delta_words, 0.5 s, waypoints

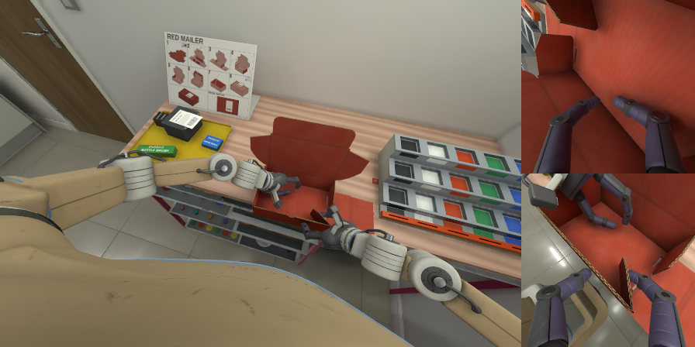R 164 592 208, -32 75 57, 87 0 49, 51, tips 0 -33 146, 0 34 147. L 112 627 335, 65 74 20, -70 68 -21, 18, tips 0 16 143, 0 -19 146. Base. Head 17 57. Camera 1531, 0 84 54, 100 0 0

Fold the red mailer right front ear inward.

R left 19 away 2 tipnear 1 close 2t500500500i500499500 L left 4 down 16 near 2 tipleft 1 open 40t500540505i500500500
